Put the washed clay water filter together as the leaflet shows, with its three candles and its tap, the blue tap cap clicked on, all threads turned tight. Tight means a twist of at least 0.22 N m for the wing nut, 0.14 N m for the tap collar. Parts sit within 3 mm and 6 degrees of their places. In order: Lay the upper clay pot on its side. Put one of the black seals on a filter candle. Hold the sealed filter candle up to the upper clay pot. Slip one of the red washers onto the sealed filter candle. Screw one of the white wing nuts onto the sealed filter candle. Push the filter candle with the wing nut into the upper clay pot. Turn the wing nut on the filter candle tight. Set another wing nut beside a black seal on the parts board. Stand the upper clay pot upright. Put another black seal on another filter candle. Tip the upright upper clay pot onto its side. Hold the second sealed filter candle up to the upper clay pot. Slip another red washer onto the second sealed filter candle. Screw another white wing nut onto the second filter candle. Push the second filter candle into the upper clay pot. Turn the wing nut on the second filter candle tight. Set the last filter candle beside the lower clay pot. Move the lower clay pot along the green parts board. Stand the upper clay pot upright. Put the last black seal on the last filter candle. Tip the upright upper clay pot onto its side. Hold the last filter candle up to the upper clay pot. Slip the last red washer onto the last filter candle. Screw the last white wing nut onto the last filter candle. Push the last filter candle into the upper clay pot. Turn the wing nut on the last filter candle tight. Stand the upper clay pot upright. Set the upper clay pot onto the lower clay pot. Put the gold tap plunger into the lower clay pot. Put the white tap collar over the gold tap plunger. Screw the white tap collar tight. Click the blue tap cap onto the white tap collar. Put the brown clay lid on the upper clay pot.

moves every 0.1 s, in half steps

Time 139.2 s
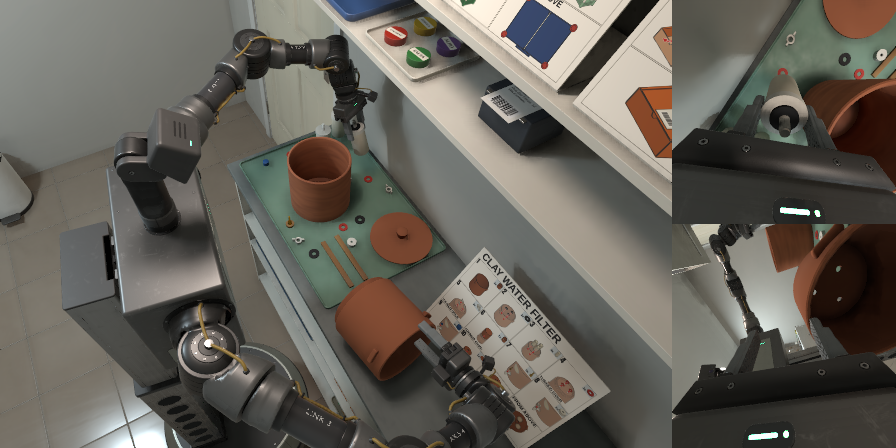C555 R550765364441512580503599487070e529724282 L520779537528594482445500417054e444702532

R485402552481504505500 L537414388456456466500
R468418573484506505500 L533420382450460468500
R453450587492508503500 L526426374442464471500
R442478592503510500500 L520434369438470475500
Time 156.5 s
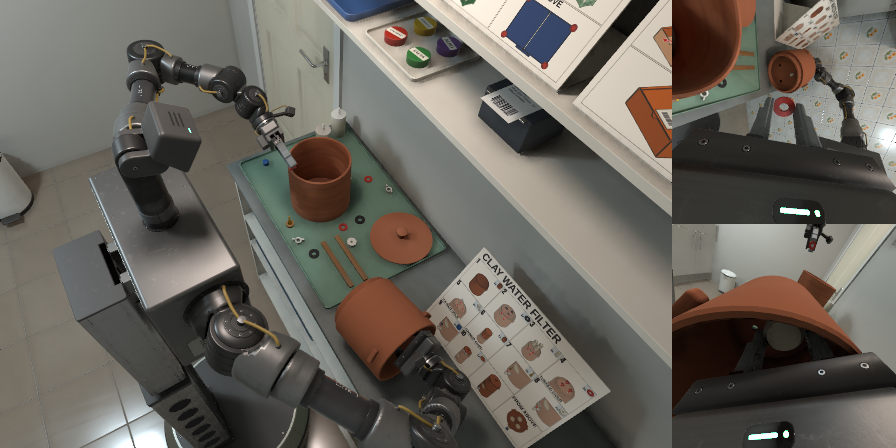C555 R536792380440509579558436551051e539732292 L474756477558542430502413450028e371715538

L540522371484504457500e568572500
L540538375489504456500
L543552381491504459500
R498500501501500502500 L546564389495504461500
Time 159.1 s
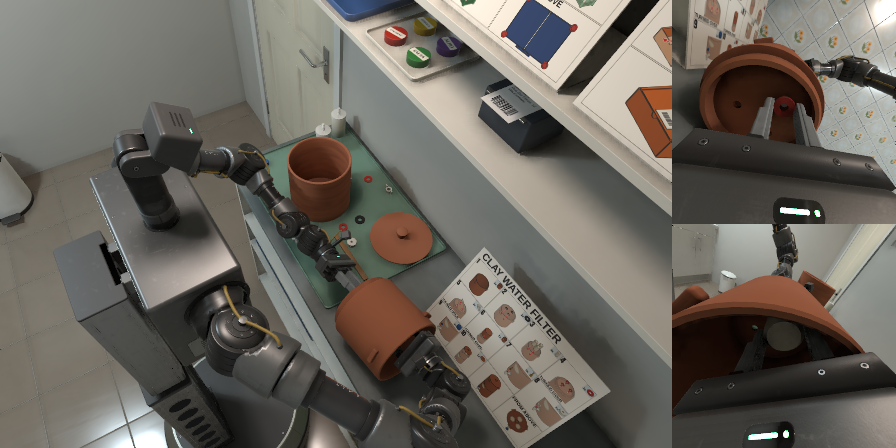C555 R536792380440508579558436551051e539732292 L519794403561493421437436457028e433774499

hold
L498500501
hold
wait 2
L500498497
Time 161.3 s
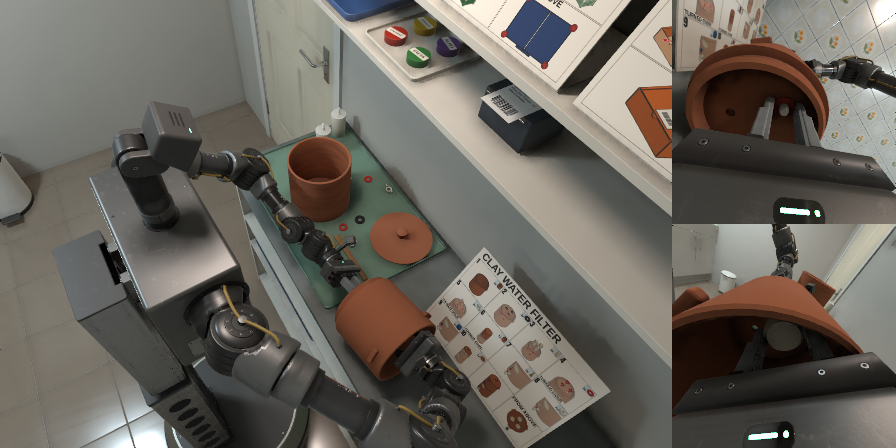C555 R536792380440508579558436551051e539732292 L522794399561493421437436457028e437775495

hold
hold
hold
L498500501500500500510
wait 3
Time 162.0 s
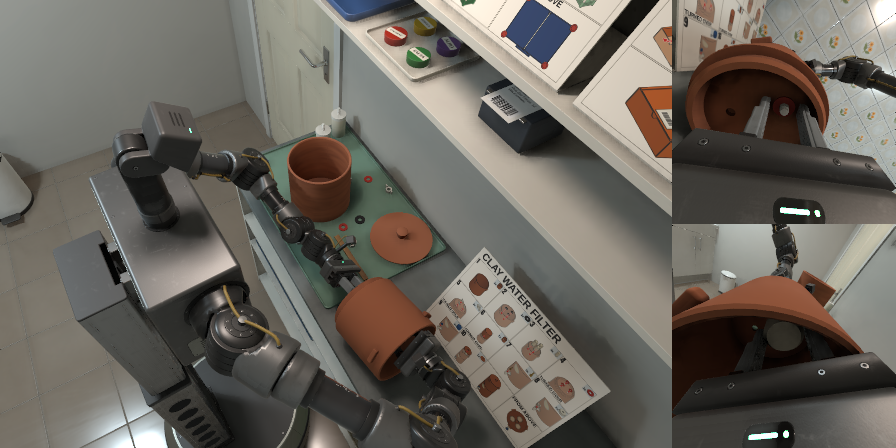C555 R536792380440508579558436551051e539732292 L522794399561493421437436457038e437775495

hold
L485500519
L466500544
L453486554507496510500
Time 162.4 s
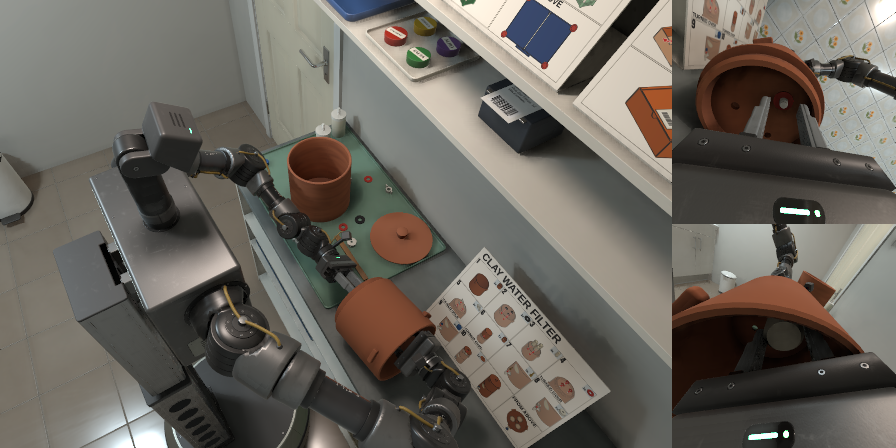C555 R536792380440508579558436551051e539732292 L518794404561494421437435456038e434774498

R498498501 L450462546514492522500
L454440533519490531500
L459432522521490534500
L462430516526490538500
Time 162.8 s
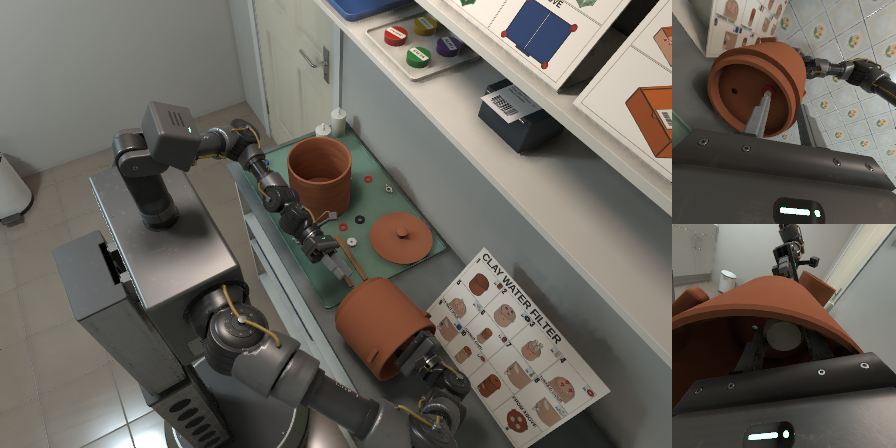C555 R536792380440508579558436551051e539732292 L509783410565518426455430444038e429763513

L462430519529490541500e552366548
L462436526530490542500
L463452531529492541500
L462464539530494542500
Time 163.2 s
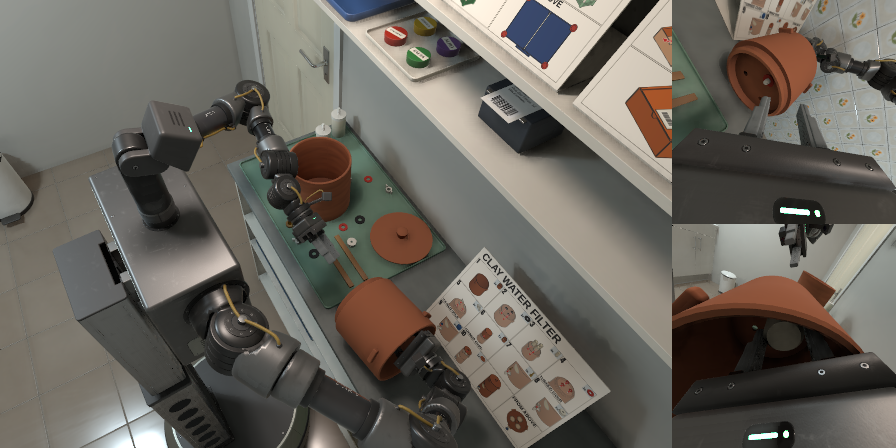C555 R536792380440508579558436551051e539732292 L501771415560549437479434428038e440734521

L460474546531498544500
L458490560535500546500
L453506574539502548500e519338473
L447526589543504545500
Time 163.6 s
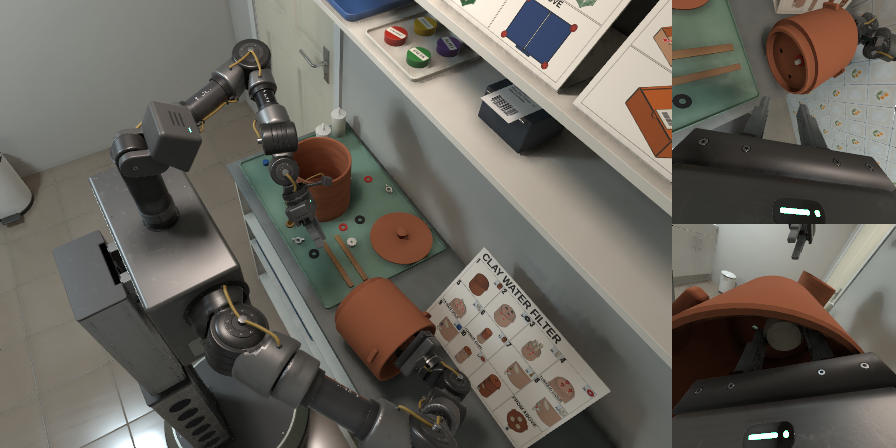C555 R536792380440508579558436551051e539732292 L492770428541578452497449414038e447700518

L444542598544506544500
L445564605545508541500
L447578609542510535500
L451590603539512531500e517508487
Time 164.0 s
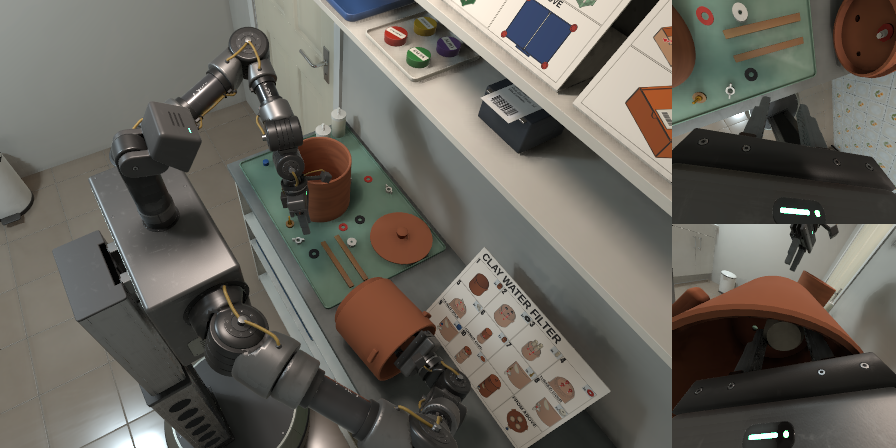C555 R536792380440508579558436551051e539732292 L481783448516596476502476403038e447690516

L454596598537512525500
L460604589534512522500
L466608577532510518500
L477592548523506513500
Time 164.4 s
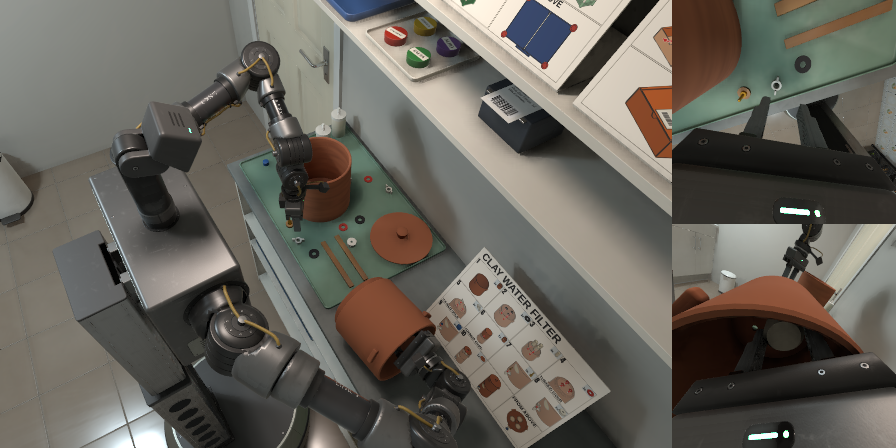C555 R536792380440508579558436551051e539732292 L473803465501600497497497400038e451698514

L489566521
L496542505
L499526498
L499512498e508502491
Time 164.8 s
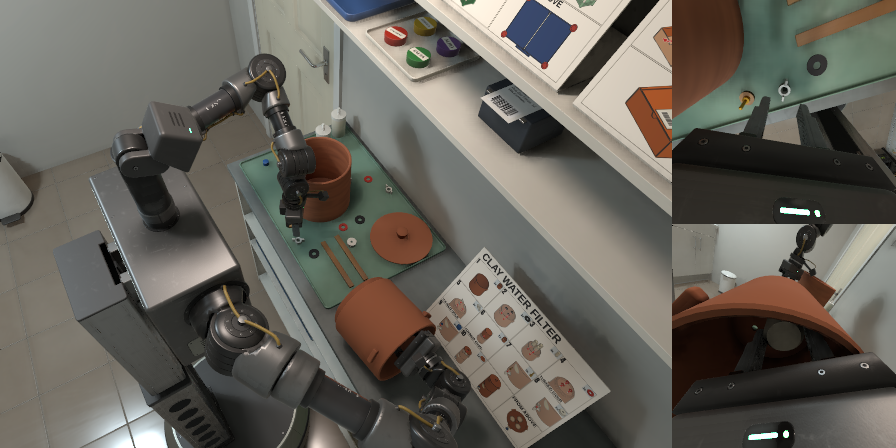C555 R536792380440508579558436551051e539732292 L472811466500600500496500400038e454706513

Le507494492
hold
hold
hold
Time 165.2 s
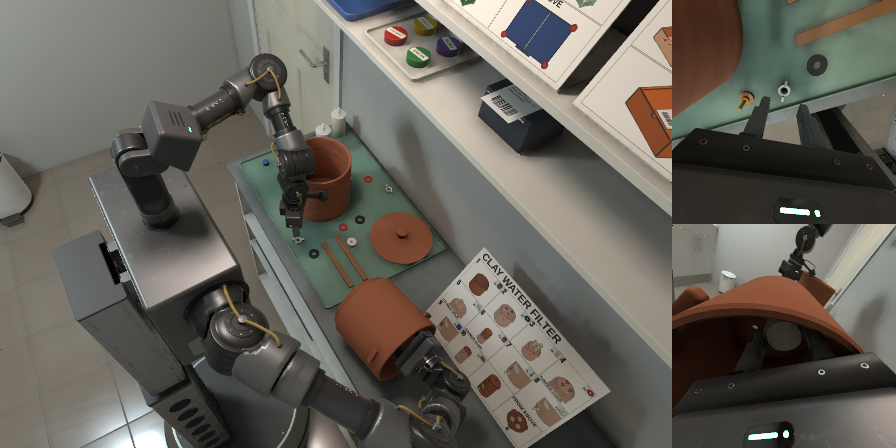C555 R536792380440508579558436551051e539732293 L472812466500600500496500400038e455705512

L500528500500496500493
L502556499500494500500
L500568500500494500500
L501560502
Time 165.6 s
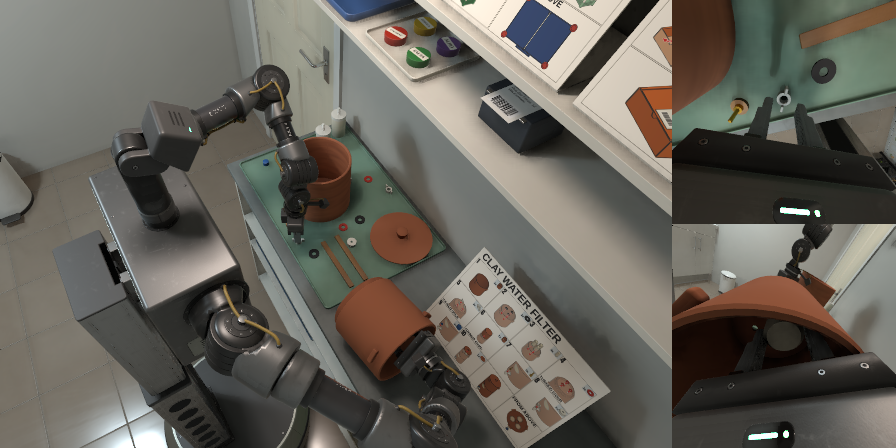C555 R536792380440508579558436551051e539732292 L473822466500600500500500400031e456713511

L500546500
L499534498e496538501
L498518501e494526502
Le495510504
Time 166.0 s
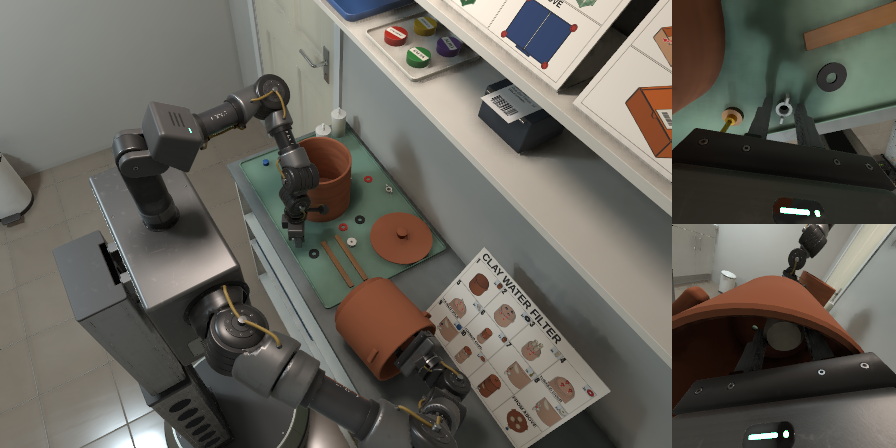C555 R536792380440508579558436551051e539732292 L473828466500600500500500400031e455720511

L500500500
hold
hold
L500500500500500500469
hold
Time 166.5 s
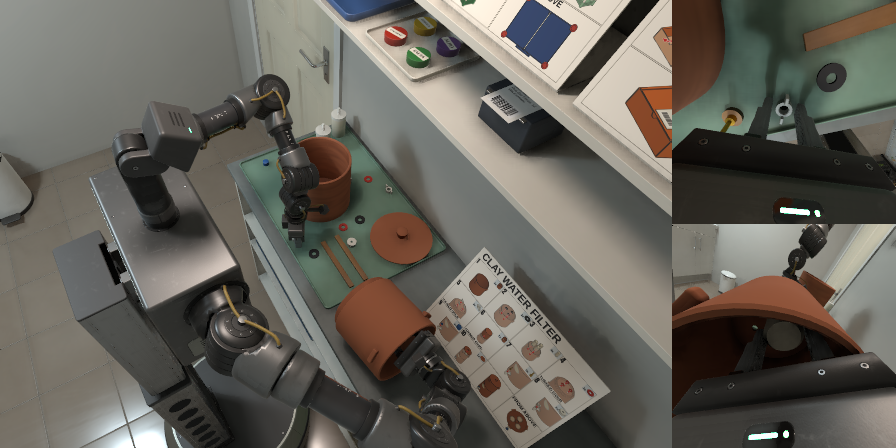C555 R536792380440508579558436551051e539732292 L473828466500600500500500400029e455721511

hold
hold
L499482498500498500500
L500452497500492500500
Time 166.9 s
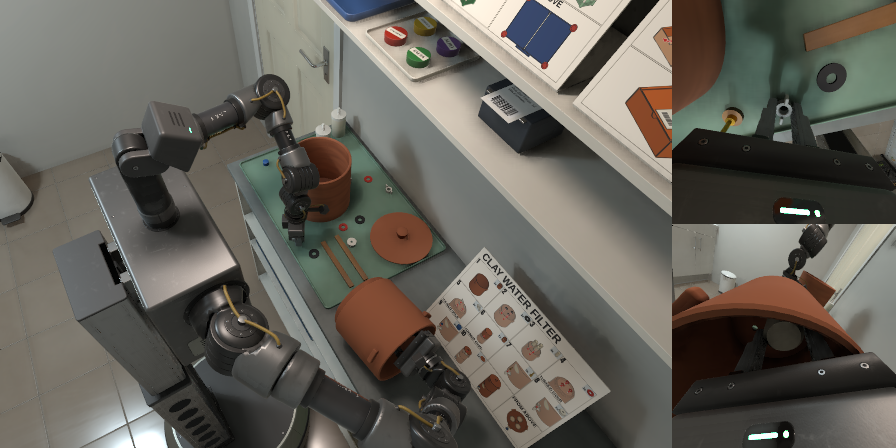C555 R536792380440508579558436551051e539732292 L473827466500600500500500400021e455720511

L508420484496474498500
L521398461490448497500
L531388438485428497500
L538388425479416496500
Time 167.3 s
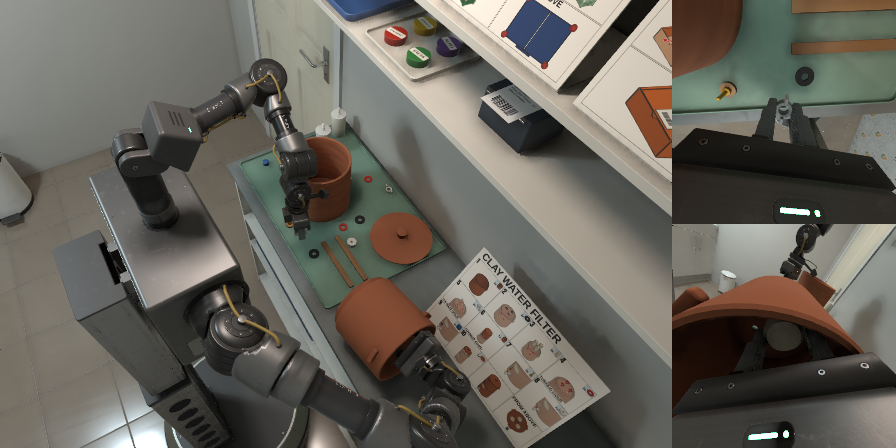C555 R536792380440508579558436551051e539732292 L477808459503600494531494405021e455708512

L541396418473412498500e502444493
L543402414466410498500e498454497
L543412414462410499500e496472501
L541426418459412499500e494488505
